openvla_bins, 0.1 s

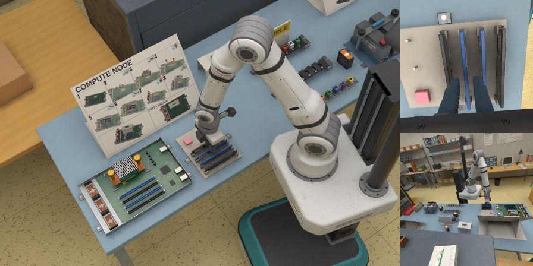R 38 44 1742, 6 53 84, 55 69 -48, 19. Base. Camera 1558, -6 -54 -84

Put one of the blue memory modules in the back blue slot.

129 132 133 128 128 128 44 128 128 128
